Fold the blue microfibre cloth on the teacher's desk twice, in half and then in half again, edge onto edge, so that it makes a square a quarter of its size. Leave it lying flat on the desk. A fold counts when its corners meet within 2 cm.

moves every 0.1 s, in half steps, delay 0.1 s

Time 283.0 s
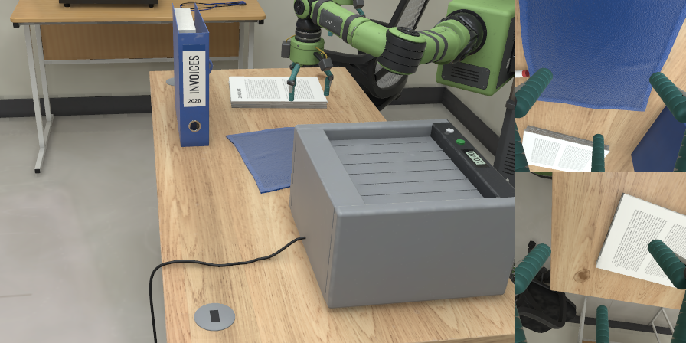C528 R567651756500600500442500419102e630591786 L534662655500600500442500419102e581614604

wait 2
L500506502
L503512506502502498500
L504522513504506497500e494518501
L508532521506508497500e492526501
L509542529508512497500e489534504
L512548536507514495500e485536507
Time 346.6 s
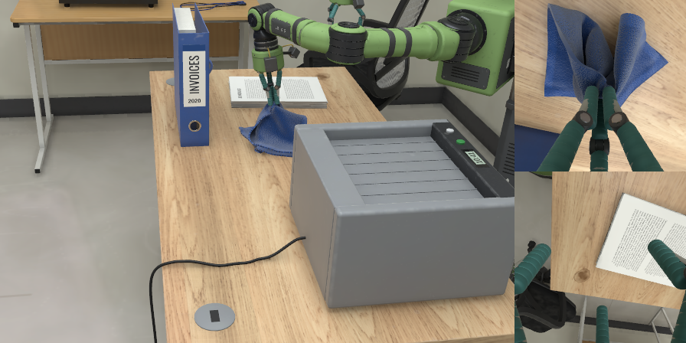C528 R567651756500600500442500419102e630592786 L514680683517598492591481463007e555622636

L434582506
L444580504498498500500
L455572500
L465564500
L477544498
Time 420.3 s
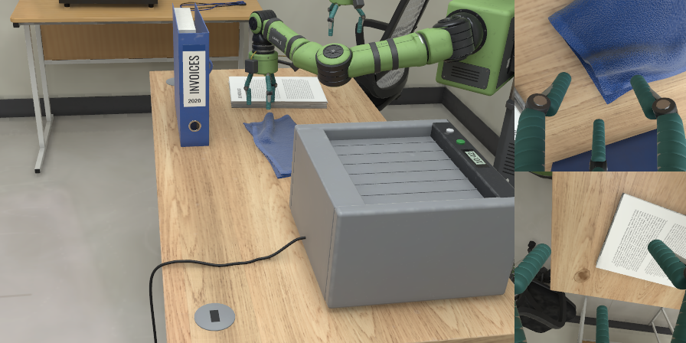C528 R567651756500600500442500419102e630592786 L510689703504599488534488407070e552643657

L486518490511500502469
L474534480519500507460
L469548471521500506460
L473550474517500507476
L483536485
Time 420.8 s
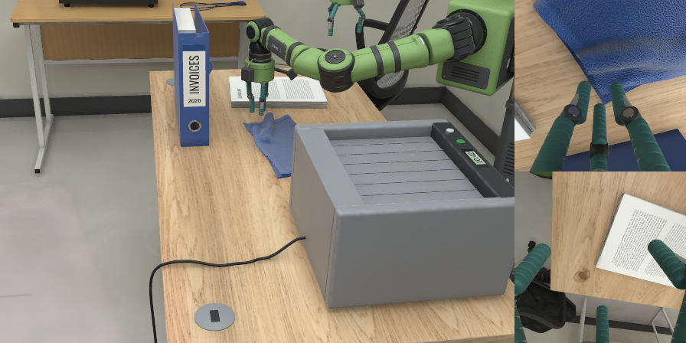C528 R567651756500600500442500419102e630592786 L507693701502600496534495406025e553644653

hold
L496506499
hold
hold
hold
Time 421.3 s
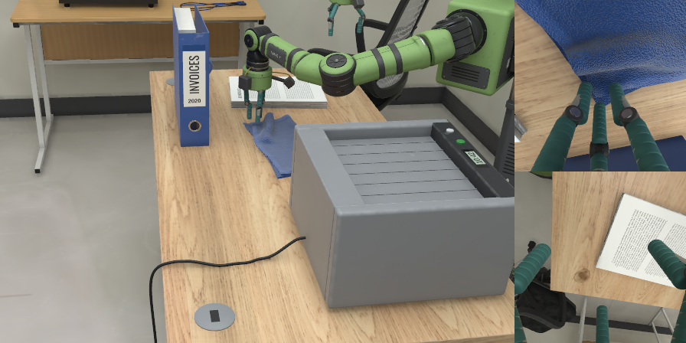C528 R567651756500600500442500419102e630592786 L504698699500600500534500406023e554646650

L502512500
L502522502
L504528501
L502526502
L502518500
L504510497500500500490
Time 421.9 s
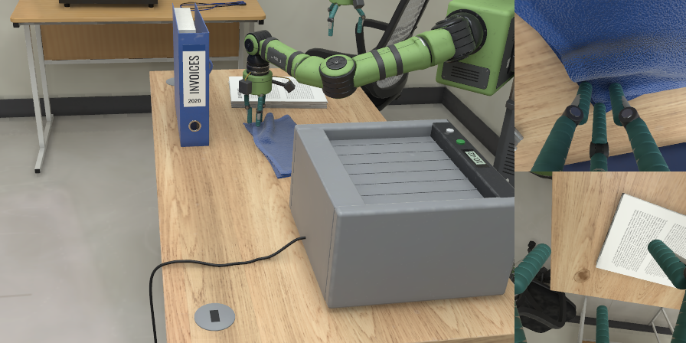C528 R567651756500600500442500419102e630592786 L505701699500600500534500406023e555648650

L503504495500500500490
L503502493500500500490
L503502491500500500495
L503502491500500500495
hold
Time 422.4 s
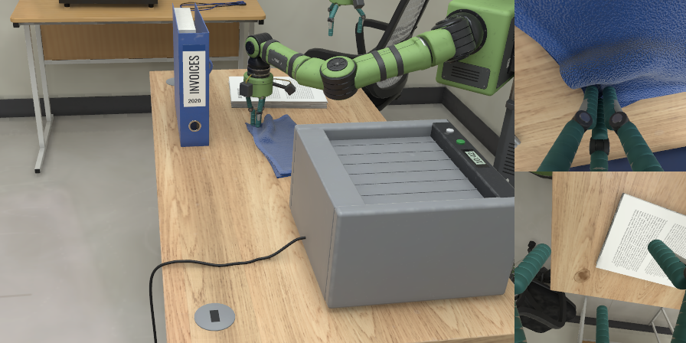C528 R567651756500600500442500419102e630592786 L505703698500600500534500406006e555648649

hold
hold
hold
L500500500500500500490
hold
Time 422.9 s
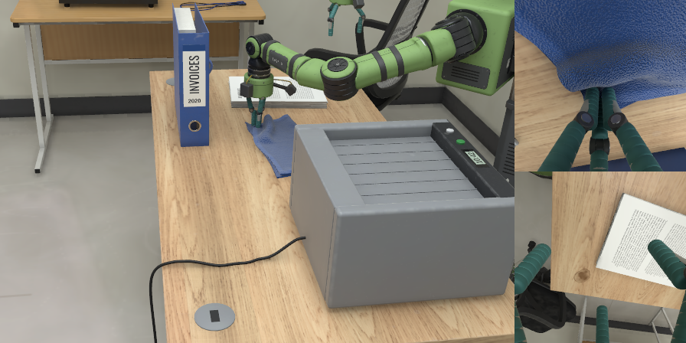C528 R567651756500600500442500419102e630592786 L506703698500600500534500406005e555648648

hold
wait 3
L498492500
L498482498
L493474497
L491470494
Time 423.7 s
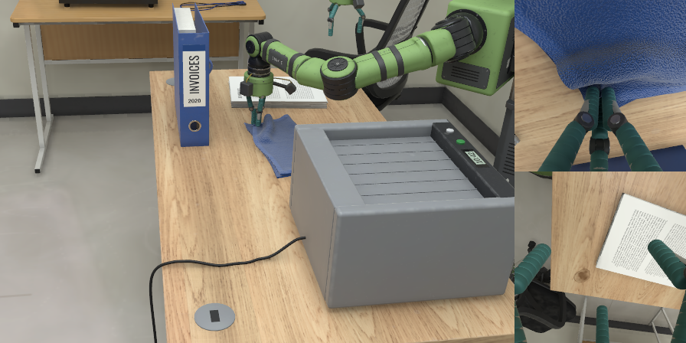C528 R567651756500600500442500419102e630592786 L505701697500600500534500406005e555648648

L484478493
L482488489
L480502489
L480510491
L485512495
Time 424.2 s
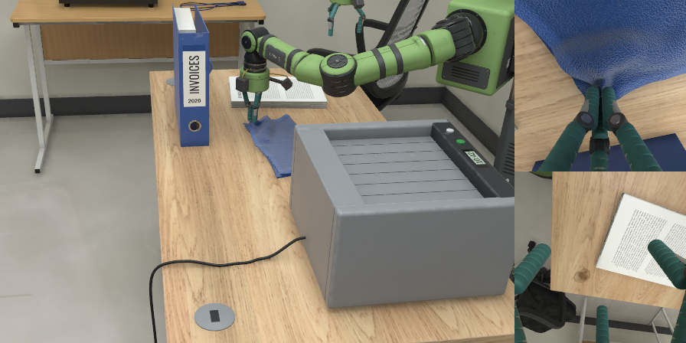C528 R567651756500600500442500419102e630592786 L503698696500600500534500406005e554646649

hold
hold
L500500500
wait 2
L491500497
L485498497500500500524
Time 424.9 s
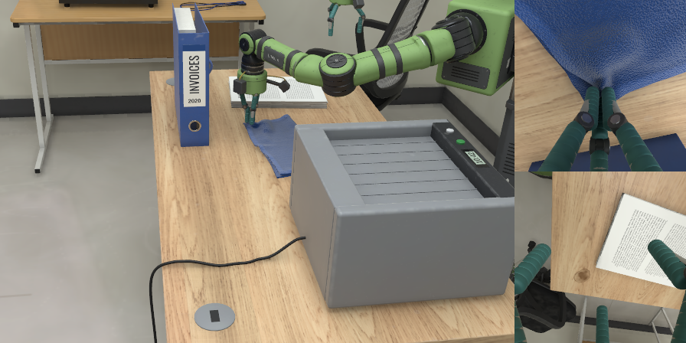C528 R567651756500600500442500419102e630592786 L501699695500600500534500406005e554646650

L481492497
L486482500500500500519
L492464501
L503448506500500500497
L531450513
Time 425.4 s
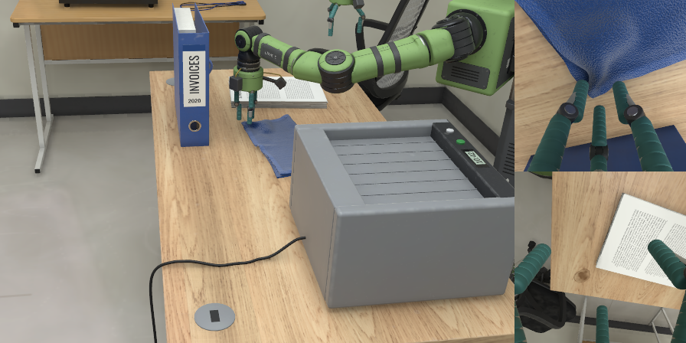C528 R567651756500600500442500419102e630592786 L498696695500600500534500406031e553645652

L559464524500500500494
L580486531
L589504533e512512463
L587520531
L580528529
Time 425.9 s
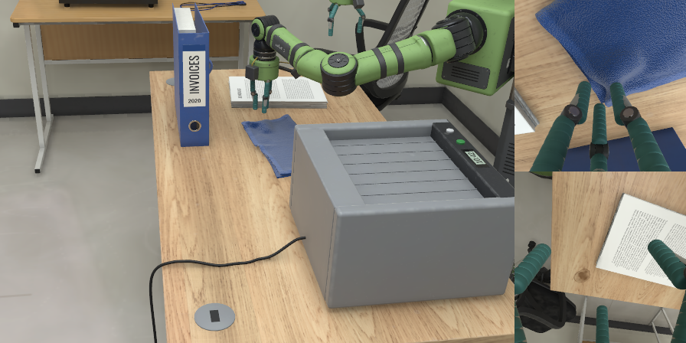C528 R567651756500600500442500419102e630592786 L511691700499600500534500406025e554645647

L556524521
L530514511500500498497
hold
hold
hold
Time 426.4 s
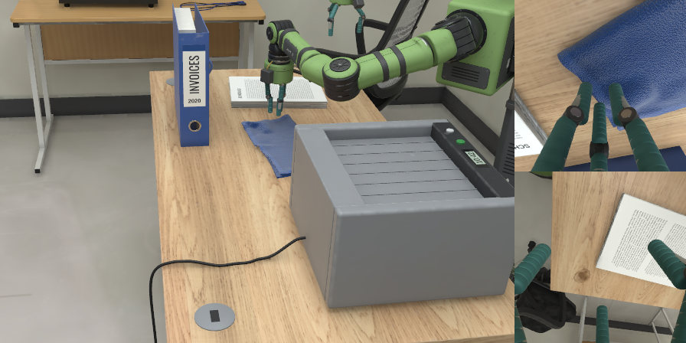C528 R567651756500600500442500419102e630592786 L519694703500600500534500406022e556647644

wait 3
L501516504
L499530508
L500542510
L499540508
L501532506
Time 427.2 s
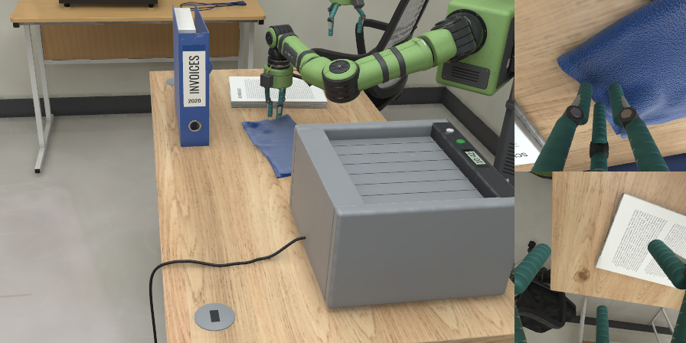C528 R567651756500600500442500419102e630592786 L519699704500600500534500406022e556648645

L500526502
L500516500
L500508498500500500490
L501502496500500500490
L501502494500500500490
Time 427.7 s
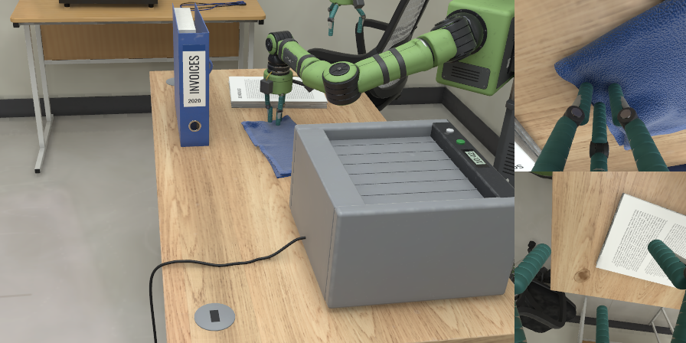C528 R567651756500600500442500419102e630592786 L520702705500600500534500406015e557650646

L501502494500500500497
L503502493500500500495
hold
L502500498500500500495
hold
